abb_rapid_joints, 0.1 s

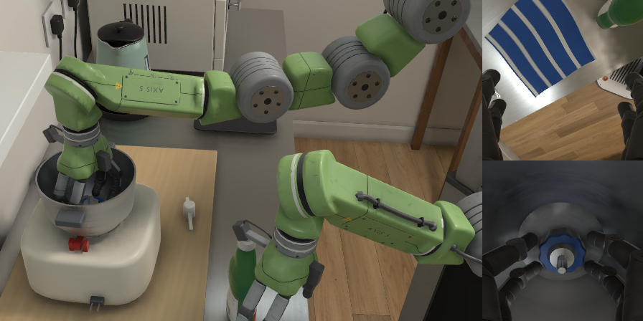R joints 21 40 33 30 134 129 -91, 629 -413 167, 0 0 -100, -92 -39 0, 50, tips 18 -33 146, 18 33 146, -18 32 146, -18 -32 146. L joints -26 3 64 53 116 152 162, 519 -16 198, 8 -4 -100, -94 -34 -7, 126, tips 18 74 147, 18 -74 147, -18 -74 147, -18 74 147. Torso joints 822. Base. Camera 921 388 925, -49 -62 -62, -81 58 6
T_ROB_R: MoveAbsJ [21.5,40.5,32.9,29.6,133.7,129.0,-90.8], vmax, fine, tool0;
T_ROB_R: g_MoveTo 49.9;
T_ROB_R: Set_thumb [18.1,-33.2,146.4];
T_ROB_R: Set_index [18.4,32.8,146.4];
T_ROB_R: Set_middle [-18.4,32.3,146.2];
T_ROB_R: Set_ring [-18.4,-32.5,146.5];
T_ROB_L: MoveAbsJ [-25.9,3.2,64.2,52.6,116.4,152.0,162.1], vmax, fine, tool0;
T_ROB_L: g_MoveTo 126.1;
T_ROB_L: Set_thumb [18.4,74.0,146.6];
T_ROB_L: Set_index [18.4,-74.1,146.5];
T_ROB_L: Set_middle [-18.4,-74.1,146.5];
T_ROB_L: Set_ring [-18.4,74.1,146.5];
Set_torso [822.4];
Set_base [0.0,0.0,0.0];

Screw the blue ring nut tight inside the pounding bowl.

T_ROB_R: MoveAbsJ [21.4,39.7,36.6,25.3,135.0,126.8,-116.4], vmax, fine, tool0;
T_ROB_R: g_MoveTo 49.4;
T_ROB_R: Set_thumb [18.1,-32.2,146.4];
T_ROB_R: Set_index [18.4,31.4,146.4];
T_ROB_R: Set_middle [-18.4,32.1,146.2];
T_ROB_R: Set_ring [-18.4,-31.1,146.5];
Set_base [0.1,-0.1,0.0];
